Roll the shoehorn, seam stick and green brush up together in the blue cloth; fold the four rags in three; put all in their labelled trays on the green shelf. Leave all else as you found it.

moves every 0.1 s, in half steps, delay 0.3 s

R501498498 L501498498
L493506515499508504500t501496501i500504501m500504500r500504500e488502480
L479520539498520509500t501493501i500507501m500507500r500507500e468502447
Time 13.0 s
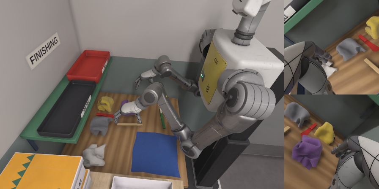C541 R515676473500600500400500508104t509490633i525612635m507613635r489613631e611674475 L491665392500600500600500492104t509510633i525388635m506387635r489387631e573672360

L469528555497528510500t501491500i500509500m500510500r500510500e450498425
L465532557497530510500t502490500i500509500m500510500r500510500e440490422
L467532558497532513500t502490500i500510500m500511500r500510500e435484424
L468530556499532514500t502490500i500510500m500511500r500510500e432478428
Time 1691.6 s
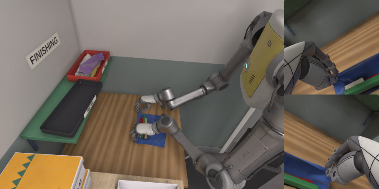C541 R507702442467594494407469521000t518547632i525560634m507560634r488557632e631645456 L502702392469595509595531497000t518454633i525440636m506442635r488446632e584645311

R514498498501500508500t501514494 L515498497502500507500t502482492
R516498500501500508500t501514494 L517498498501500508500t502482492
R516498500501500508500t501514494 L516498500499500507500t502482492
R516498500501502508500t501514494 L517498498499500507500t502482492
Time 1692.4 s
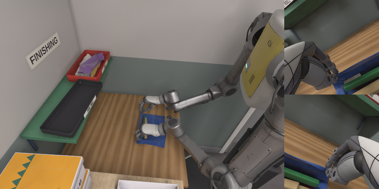C541 R512701442456590495412458522000t518547632i525560634m507560634r488557632e640647447 L508701392459591509591541496000t518454633i525440636m506442635r488447632e588645309

R514502498501500506500t501514494 L514500498501500506500t502482492
R514500498501500506500t501514494 L514502498501500506500t502482492
R514502498501500506500t501514494 L514504498t502482492
R514502498501500506500t501514494 L515504497499500504500t502482492
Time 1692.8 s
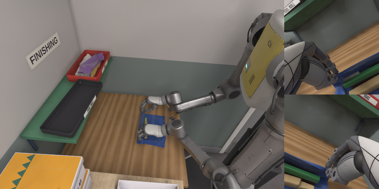C541 R515701441453588495413455521000t518547632i525560634m507560634r488557632e644648442 L510701391455589510589545497000t518454633i525440636m506442635r488447632e589645308

R514504498501500506500t501514494 L514504498501500506500t502482493
R513504500t501514494 L512504497t502482493
R508502499500502503500t501514494 L508502499500500503500t502482492
Rt501514494 Lt502482492
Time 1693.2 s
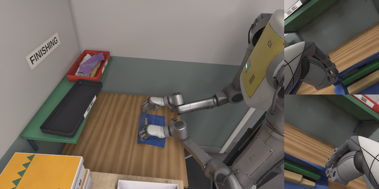C541 R517702441450586495415452521000t518547632i525560634m507560634r488557632e646648433 L513702391452587510587548497000t518454633i525440636m506442635r488447632e591646307

Rt501514494 Lt502482492
Rt501514494 Lt502482492
Rt501514494 Lt502482492
Rt501514494 L501498498t502482492
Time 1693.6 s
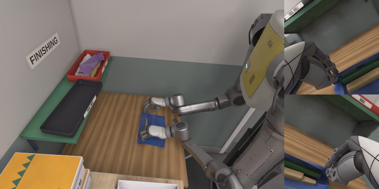C541 R519702441448586496416450521000t518547632i525560634m507560634r488557632e647647427 L514702391451586510587550497000t518454633i525440636m506442635r488447632e591646307

Rt501514494 Lt502482492
Rt501514494 Lt502482492
Rt501514494 Lt502482492
Rt501514494 Lt502482492
Rt501514494 Lt502482492
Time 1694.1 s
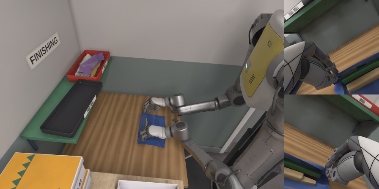C541 R518702441448586496416450522000t518547632i525560634m507560634r488557632e647647427 L514702391451586510587550497000t518454633i525440636m506442635r488447632e591646307

Rt501514494 Lt502482492
Rt501514494 Lt502482492
Rt501514494 Lt502482492
Rt501514494 Lt502482492
Rt501514494 Lt502482492
Rt501514494 Lt502482492
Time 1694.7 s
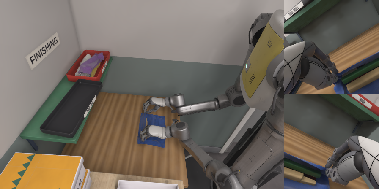C541 R518702441448586496416450522000t518547632i525560634m507560634r488557632e647647427 L514702391451586510587550497000t518454633i525440636m506442635r488447632e591646307

Rt501514494 Lt502482492
Rt501514494 Lt502482492
Rt501514494 Lt502482492
Rt501514494 Lt502482492
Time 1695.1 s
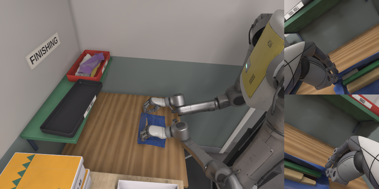C541 R518702441448586496416450522000t518547632i525560634m507560634r488557632e647647427 L514702391451586510587550497000t518454633i525440636m506442635r488447632e591646307

Rt501514494 Lt502482492
Rt501514494 Lt502482492
R506500499t501514494 L506500499t502482492
R513504500t501514494 L511504499t502482492
R516506500t501514494 L515506497t502482492
R516506500t501514494 L517506498t502482492
R514508498t501514494 L514506498t502482492
R514508498t501514494 L511508499t502482492
R511508499t501514494 L511508499t502482492
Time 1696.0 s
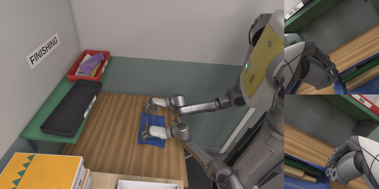C541 R520703441448585496416450522000t518547632i525560634m507560634r488557632e648647425 L516703391451586510587550497000t518454633i525440636m506442635r488447632e592646307

R508506499t501514494 L511508499500500497500t502482492
R508506499500500497500t501514494 L510508497t502482492
R510508500t501514494 L508508499t502482492
R509508502500500497500t501514494 L508508499498500499500t502482492
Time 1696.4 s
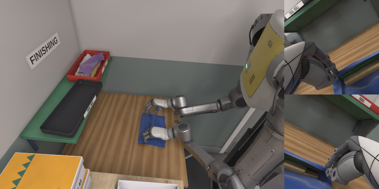C541 R523705441448586496416450522000t518547632i525560634m507560634r488557632e649647422 L518705391451586510587550497000t518454633i525440636m506442635r488447632e594646307

R507508501t501514494 L508508499500500497500t502482492
R506508499t501514494 L506508499t502482492
R506510499500500497500t501514494 L506508499500500497500t502482492
R504508501t501514494 L504506498t502482492
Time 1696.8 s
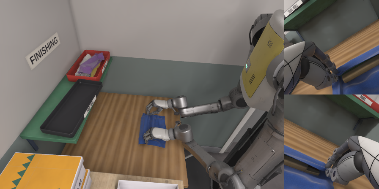C541 R524707441450586496415452522000t518547632i525560634m507560634r488557632e649647422 L520707391452587510587549497000t518454633i525440636m506442635r488447632e594646308

Rt501514494 Lt502482492
Rt501514494 Lt502482492
Rt501514494 Lt502482492
Rt501514494 Lt502482492
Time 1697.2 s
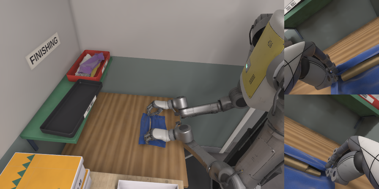C541 R525709441451587496414453522000t518547632i525560634m507560634r488557632e649647422 L521709390454588510588547497000t518454633i525440636m506442635r488447632e595646308

Rt501514494 Lt502482492
Rt501514494 Lt502482492
Rt501514494 Lt502482492
Rt501514494 Lt502482492
Rt501514494 Lt502482492
Rt501514494 Lt502482492
Rt501514494 Lt502482492
Rt501514494 Lt502482492
Rt501514494 Lt502482492
Rt501514494 Lt502482492
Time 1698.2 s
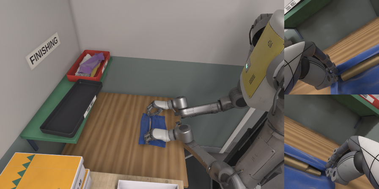C541 R525709441451587495414453522000t518547632i525560634m507560634r488557632e649647422 L521709390454588510588547497000t518454633i525440636m506442635r488447632e595646308

Rt501514494 Lt502482492
Rt501514494 Lt502482492
Rt501514494 Lt502482492
Rt501514494 Lt502482492
Rt501514494 Lt502482492
Rt501514494 Lt502482492
Rt501514494 Lt502482492
Rt501514494 Lt502482492
Rt501514494 Lt502482492
Rt501514494 Lt502482492
Rt501514494 Lt502482492
Rt501514494 Lt502482492
Rt501514494 Lt502482492
Rt501514494 Lt502482492
Rt501514494 Lt502482492
Rt501514494 Lt502482492
Rt501514494 Lt502482492
Rt501514494 Lt502482492
Rt501514494 Lt502482492
Rt501514494 Lt502482492
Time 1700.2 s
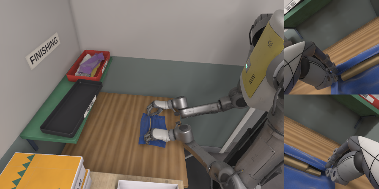C541 R525709441451587495414453522000t518547632i525560634m507560634r488557632e649647422 L521709390454588510588547497000t518454633i525440636m506442635r488447632e595646308

Rt501514494 Lt502482492
Rt501514494 Lt502482492
Rt501514494 Lt502482492
Rt501514494 Lt502482492
Rt501514494 Lt502482492
Rt501514494 Lt502482492
Rt501514494 Lt502482492
Rt501514494 Lt502482492
Rt501514494 Lt502482492
Rt501514494 Lt502482492
Rt501514494 Lt502482492
Rt501514494 Lt502482492
Rt501514494 Lt502482492
Rt501514494 Lt502482492
Rt501514494 Lt502482492
Rt501514494 Lt502482492
Rt501514494 Lt502482492
Rt501514494 Lt502482492
Rt501514494 Lt502482492
Rt501514494 Lt502482492
Rt501514494 Lt502482492
Rt501514494 Lt502482492
Rt501514494 Lt502482492
Rt501514494 Lt502482492
Rt501514494 Lt502482492
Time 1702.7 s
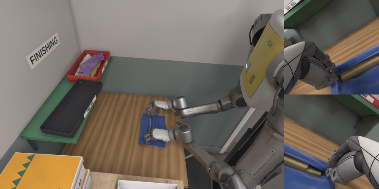C541 R525709441451587495414453522000t518547632i525560634m507560634r488557632e649647422 L521709390454588510588547497000t518454633i525440636m506442635r488447632e595646308

Rt501514494 Lt502482492
Rt501514494 Lt502482492
Rt501514494 Lt502482492
Rt501514494 Lt502482492
Rt501514494 Lt502482492
Rt501514494 Lt502482492
Rt501514494 Lt502482492
R503500500498502499500t501514494 L503500500500500497500t502482492
R503502500495506493500t501514494 L503502500500500490500t502482492
R503502500490510490500t501514494 L503504500498500486500t502482492
R503502502489512489500t501514494e506504561 L503502500498500483500t502482492
R503500502491512488500t501514494 L503502500498500483500t502482492
R504500501491512488500t501514494e500500551 L503502500500500484500t502482492
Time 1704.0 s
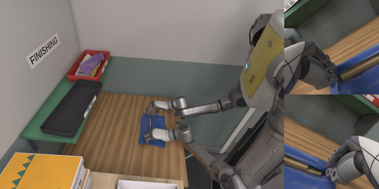C541 R525709440453588495414455524000t518547632i525560634m507560634r488557632e649647424 L521709390456589510590544497000t518454633i525440636m506442635r488447632e595646308

R504500501493510489500t501512495i498491497 L504500498498500486500t501484493i498512495
R504500501495506491500t500505499i499495499m500499500r500502500 L504500498499500489500t500493497i499506497m500502498r500496500
R506500499497504490500t498494502i500502501m500503501r500507500 L504500498497500490500t499503500i500500499m500497500r500492500
R506498499499504489500t498490502i501505501m500505501r500507500 L504500498499500492500t498509501i500496500m500494500r500491500
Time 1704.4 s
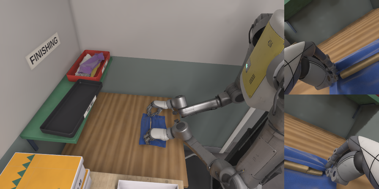C541 R526710441459591493413463533000t518547632i525560634m507560634r488557632e650648435 L521710391466594509594535496000t518454633i525440636m506442635r488447632e596646308

R503496500499504489500t498490502r500505500 L504498498499500492500i500498500m500496500
R503496500499502492500t499492500i500506500m500505500r500505500e492498527 L503498500500500490500t498509501i500494500m500494500r500494500
R504496498499502492500t500498500i500502500m500501500r500502500 L504498501499500489500t499503500i500497500m500497500
R506498499497504490500t499496500i500504500m500504500r500504500e491498528 L504496501497500490500t499504500i500495500m500495500r500494500
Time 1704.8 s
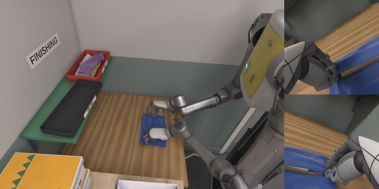C541 R527710441466594491412472539004t517542634i525561635m507562635r488563632e650647440 L522710390475596509597526496002t517457633i525439635m506439635r488440631e596646308

R503494500497504490500t500498500i500502500m500502500r500502500 L506494499499500492500t500502500i500497500m500498500r500497500
R504490501500502490500t499496500i500504500m500504500r500504500e487498533 L504490498501500493500t499504500i500496500m500496500r500496500
R504484501500502490500t500498500i500502500m500502500r500502500e488496531 L504484498499498494500
R504478501500504490500t500498500i500502500m500503500r500503500e489496524 L506480499499500494500t500503500i500497500r500497500
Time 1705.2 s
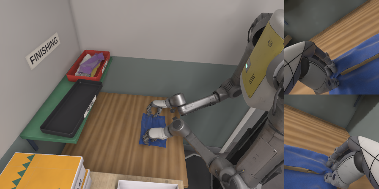C541 R528710441472596491412478542015t516535634i525566636m507566635r488567632e648647445 L523710390482598508598519495015t516465634i525434635m506433635r488433631e596646309

R504474501500504490500t500498500i500502500e489498514 L507476501499500494500t500502500m500498500
R507476501501502488500 L507476498499500494500
R510478497500500490500t500497500i500502500m500502500r500502500 L510478497499500494500t499503500i500497500m500497500r500497500
R512480497501496493500t500497500i500503500m500503500r500503500 L512480497499502494500
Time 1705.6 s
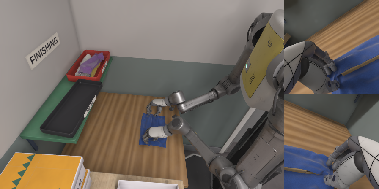C541 R528707441479597491411485544022t515532634i525570635m507570635r488571632e646646451 L524707390487599508599514496023t515469634i525430635m506430635r488429631e596646308

R519482495502492494500 L519482495498504496500t499503500i500497500m500497500r500497500e498498486
R525482494504490495500t499496500i500504500m500504500r500504500 L525482491498506496500t499503500i500497500m500497500r500497500
R531482494504490495500t500498500i500502500m500502500r500502500 L530482488t499503500i500497500m500497500r500497500
R535484492504490495500t499496500i500504500m500504500r500504500 L535484484500504497500t499504500i500496500m500496500r500496500
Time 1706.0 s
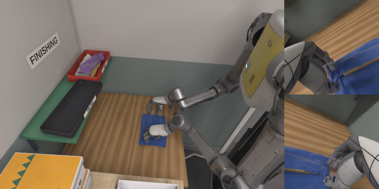C541 R530703441485599491411490544028t515528634i525573635m507573635r488573632e646646453 L526703390491599507599510495029t515472634i525427635m507427635r488426632e597646307

R540486488502490494500t500498500i500502500m500502500r500502500 L540486481500506497500
R543486488502490494500t499495500i500505500m500505500r500505500 L543486481498506496500t499504500i500496500m500496500r500496500
R535488492 L535488484500504497500
R518494494 L519494492
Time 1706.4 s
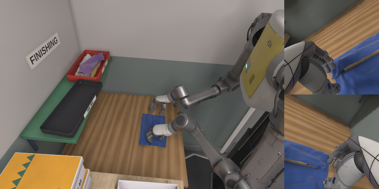C541 R536700440489599493407492537035t514525634i525576635m507577635r488577632e650645457 L532700388493600507599507492036t514475634i525423635m507423635r488422632e600646303

R505498497500498500500 Lt500501500
hold
hold
R478504505t500501500i500498500m500498500r500498500 L480504502t500498499r500501500e478500505
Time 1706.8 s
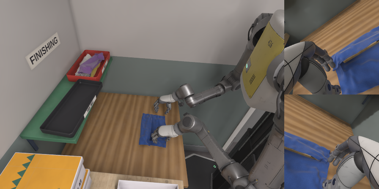C541 R543698438492599494406494533044t514521634i525581636m507581635r488582632e655644458 L539698385495600507599506489043t514479634i525419635m507419635r488419632e604645299

R457510509501498498500t500503500r500497500 L461510505500500497500t501493499i500502500m500501500r500503500e461500510
R447514509t500504500m499500500 L452516506t500499500i500501500r500502500e459500513
R451516507500498497500t501509498i499496499m500499499r500497500 L455516505t500499500i500504500m500504500r500503500
R459514506t500501500i500497500m500497500 L463514504t500498500i500502500m500501500
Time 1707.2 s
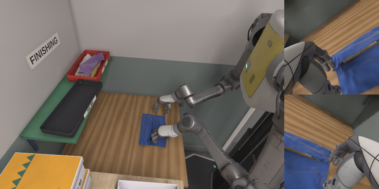C541 R543698438492599494405494532045t514520634i525581636m507581635r488582632e654644459 L538698385495600507599505489044t514479634i525419635m507419635r488418632e603645299

R468512505500498500500t500504499i500497500m500498500r500497500 L472514503500500500500t500500501i500500501
R479512504t500498501i500500501m500500501 L480514502t500499500i500502500m500502500r500502500
R486514502500498500500i500499500m500498500e478498508 L489514501501500498500t500496499i500504499m500502500
R494518501t500504499i500496499 L494516501t500499500i500502500m500500501
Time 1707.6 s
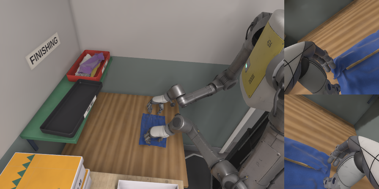C541 R531702440494600494405496531035t515527633i525577635m507579635r488578632e643645460 L528702386497600507599504489037t514475634i525422635m507422635r488422632e595645302

R499518502t500499500i500499500 L498518499m500499500
R501518498t500499500m500499500 L501518498t500493499i499504500m500502500
R501516498 L503518500t500501500i500501500
R503518500 L503518500t500502500i500499500
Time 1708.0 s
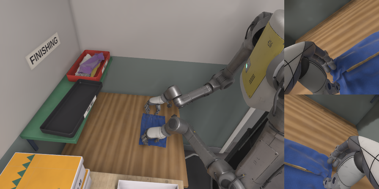C541 R527705441495600494404497529033t515527634i525575635m507577635r488576632e638644461 L525705387498600507599503489033t515473634i525425635m507423635r488424632e593645303

R503518500 L501518498
L501510498i500499500
hold
hold
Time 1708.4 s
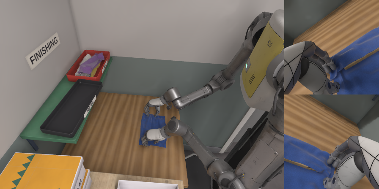C541 R527709441495600494404497529034t515526634i525575636m507576635r488576632e638645459 L524709387498600507599503489030t515472634i525426635m507424635r488424632e593645304

hold
hold
R498500499t500501500i500497500m500499500r500498500 L500500500t500499500i500502500m500501500r500502500
R498500496502498501500t500502500i500498500r500496500 L497500500499500502500t501496500i500504500m500504500r500504500
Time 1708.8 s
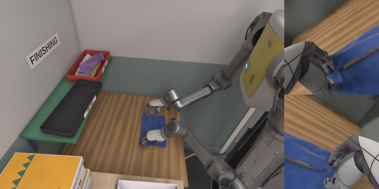C541 R527711441494600494404497529034t515526634i525575636m507576635r488576632e638645459 L524711387498600507599503489033t515474634i525425635m507424635r488424632e593645304

Rt501509499i500494499m500498500r500494500 L496498502500500503500i500505500m500505500r500505500
R500498497500500503500t500502500i500497500m500498500r500497500 L497498500500500503500t501497500i500505500m500505500r500505500
R500498497t500503500i500495500m500495500r500496500 L498500499t500497500i500504500m500504500r500504500
R500498497500500503500t500502501i500496500r500496500 L498500499500500503500i500504500m500505500r500504500
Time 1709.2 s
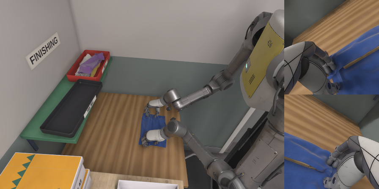C541 R527711440494600494404496529031t515527634i525573636m507575635r488573632e638645458 L524711387497600507599504489028t515472634i525428635m506427635r488427632e593645305

Ri500496500m500495500 L498498499t500497500i500503500r500503500
R500500500502500501500t501503500i500496500m500495500r500496500 L498498499500500503500t500497500i500504500m500504500r500504500
R501498498500500503500t501505500i500496500m500495500 Lt501497500m500503500
R501498498500500503500i500496500m500495500r500496500 L498498499500500503500t501497500i500504500m500504500r500504500e491498498
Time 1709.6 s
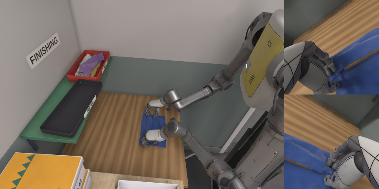C541 R527711440493600494404494529020t516532634i525567635m506570635r488568632e638645458 L523711387496600507599505489019t515469634i525433635m506433635r488432632e593645305

R501498498500500503500t501504500i500496500m500495500 L500498500t501497500i500503500r500503500
Rt500504499i500497499m500499500r500496500 L500498500500500503500t501497501i500504500m500504500r500504500
R503498500502500504500t501512496i499493497m500497498r500494500 Lt500497501i500505500m500505500r500506500
Rt502519493i498489496m500495498 L500498500500500503500t501496500i500506500m500505500r500506500
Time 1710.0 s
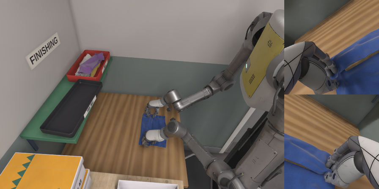C541 R526711440491599495404493529011t516537634i525563636m506564635r488564632e638645457 L522711387494600507599507489013t516465634i525437636m506437635r488436632e593645305

Rt502518493i498490496m500495498 Lt501494500i500506500m500505500r500506500
Rt501516494 Lt501494500i500506499m500505500r500506500
Rt501516494m500498499 Lt501495500i500505499m500505500
Rt501516493r500499500 Lt501494500i500504499m500504500
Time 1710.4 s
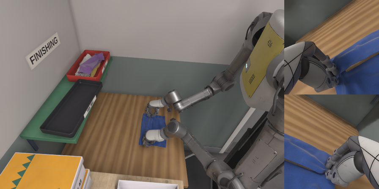C541 R526711440489599496405491529000t518544633i524559634m506560634r488558632e639645457 L522711387493599507599508489003t517462635i525442636m506442635r488443632e593645304

Rt501516493i499489496 Lt501493499
Rt501516493
Rt501516493 Lt501488496i498506498m500505498
Rt501516494m500498499 Lt502480492i496511495m499507496
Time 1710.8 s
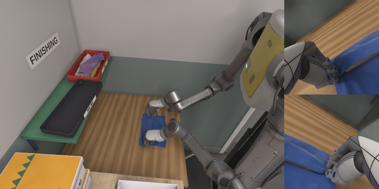C541 R526711440489599496405491529000t518545633i524560635m507558633r488556632e639645457 L522711387492599507599509489000t517457636i526447635m507447636r488448632e593645304

Rt501515494 Lt503476490i495514494m499507496
Rt501516494r500499500 Lt503477490
Rt501516494i497488496m499497500 Lt502478490
Rt501516494 Lt503477490
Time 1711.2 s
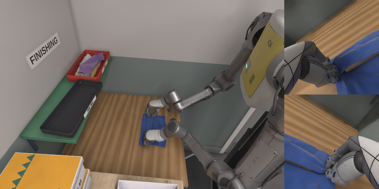C541 R526711440489599496405491529000t518545633i525559635m507558633r488556632e639645457 L522711387492599507599509489000t518454635i525446636m506450635r488448632e593645304

Rt501516493m500497499 Lt503477490
Rt501517493i498487495m500497499r500499500 Lt503476490
Rt501517493 Lt503476490
R498494499t501517493 L500494500t503476490
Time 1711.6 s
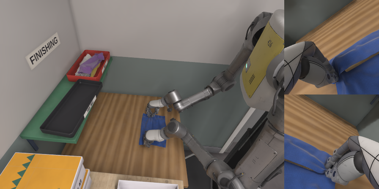C541 R526711440489599496405491529000t518545633i525559635m506556633r488555632e639645457 L522711387492599507599509489000t518455635i520445636m506451635r488448632e593645304

R496490499t501517493i497487495r500499499 L497490500t503476490
R493486499t501517493 L494486501t503476490
R494486501t501517493r500499500 L493486499t503476490
R494486501t501517493 L493486499t503476490
R494486501t501517493i498486495 L496488499t503476490
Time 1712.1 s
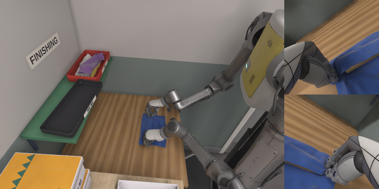C541 R526710440489599496405491529000t518545633i525559636m506555633r488554632e639645457 L522710387492599507599509489000t518455635i520445636m506451635r488448632e592645304

R494486501t501517493 L496486499t503476490
R494486501t501517493 L494486501t500499500i505500500m500495501r500496500
Rt501517493m500498499
Rt501516493
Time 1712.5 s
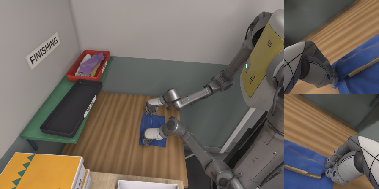C541 R524707440489599496405491529000t518546633i526559636m506555633r488553632e638645457 L520707387492599507599508489000t518455635i520445636m506451635r488448632e591645304

Rt501516493 L501498498t500498499i501503499m500498500
Rt501516493r500499500 Lt500498499i500503499
Rt501516493
Rt501516493 Lt500497499
Rt501515493 Li499503499
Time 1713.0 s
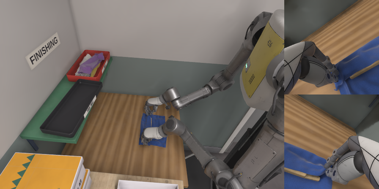C541 R523706440489599496405491529000t518547633i527559636m506554633r488553632e637645458 L519706387492599507599508489000t518455635i525443636m506446635r488445632e591645304

Rt501515493
Rt501515493
Rt501515494
Rt501515494
Rt501515494
Rt501515493i496486494
Rt501515493
Rt501514493
Rt501514493
Rt501514494
Rt501515494
Rt501515494
Rt501515494
Rt501514493
Rt501514493
Rt501514493
Rt501514494
Rt501514494
Rt501515494
Rt501515494
Rt501514494
Rt501514493
Rt501514493
Rt501514494
Rt501514494
Rt501514494
Rt501514494
Rt501514494
Rt501514494
Rt501514494
Rt501514494
Rt501514494
Rt501514494 Li500502499
Rt501514494
Rt501514494
Rt501514494 Li499503499
Rt501514494 Lt500496499
Rt501514494
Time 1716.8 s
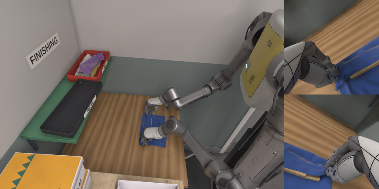C541 R523706440489599496405491529000t518549632i527559636m506554633r488552632e637645458 L519706387492599507599509489000t518454635i526443636m506446635r488445632e591645304

Rt501514494 Lt500497499
Rt501514494
Rt501514494 Lt500498499i499503499
Rt501514494
Rt501514494 Lt501497499m500501500
Rt501514494
Rt501514494
Rt501514494
Rt501514494
Rt501514494
Rt501514494
Rt501514494
Rt501514494 Lt500498499i500502499m500499500r500499500
Rt501514494 L503498500500500497500t500499500
Rt501514494 L506500499t499504500i500497500m500495500r500496500
Rt501514494 L506500499500500497500t499503500m500497500r500499500
Rt501514494 L506500499500500497500t499504500m500496500r500497500
Rt501514494 L503498500500500497500t500501500i499500500m500499500r500499500
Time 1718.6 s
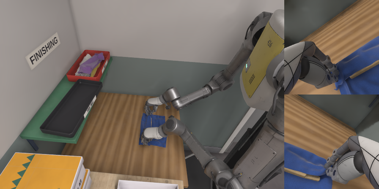C541 R523706440489599496405491529000t518549632i527559636m506554633r488552632e637645458 L519706387493600507599507489000t518455634i526444636m506446635r488444632e591645304

Rt501514494 L503498500500500497500t499503500i499497500m500496500r500496500
Rt501514494 L504498498501500496500t500501500i500498500m500499500r500499500
Rt501514494 L506500499501500496500t499503500i500496500m500496500r500496500
Rt501514494 L504500498500500497500t500501500i500499500m500499500r500499500
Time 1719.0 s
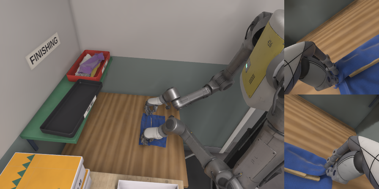C541 R523706440489599496405491529000t518549632i527559636m506554633r488552632e637645458 L520706387495600507599505489001t517458634i525441636m506441635r488441632e591645304

Rt501514494 L503500500500500497500t499503500i500497500m500496500r500496500
Rt501514494 L503500500500500497500t500501500i500499500m500499500r500500499
Rt501514494 L503502500498500496500t499503500i500497500m500497500r500497500
Rt501514494 Lt500501500i500500499m501500500r500499500
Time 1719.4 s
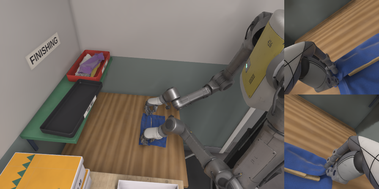C541 R523706440489599496405491529000t518549632i527559636m506554633r488552632e637645458 L521706387498600507599503489007t517461634i525438636m506438635r488437632e591645304

Rt501514494 L500500500500500497500t499503500i500497500m500497500r500496500
Rt501514494 L503502500500500497500t499506500i500494500m500494500r500494500
Rt501514494 L503504500500500497500t499509499i500490500m500490500r500491500
Rt501514494 L503506500t498510500i500489500m500489500r500490500
